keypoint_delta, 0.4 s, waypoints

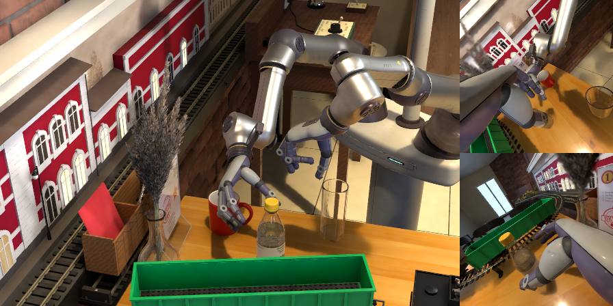R 50 929 1321, 56 50 -66, -76 -1 -65, 95, tips 17 -5 137, 28 107 138, 6 107 138, -17 108 134. L 160 824 1333, -1 100 0, 85 1 -52, 46, tips 17 -20 137, 25 -83 138, 6 -83 138, -11 -31 88. Camera 1834, -1 51 86, 100 1 0

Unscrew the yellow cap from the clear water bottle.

R518532472500499500499499500t500501500i500498500m500499500r500500500 L500499500504501498497501502t500500500i500500500m500500500r500500500
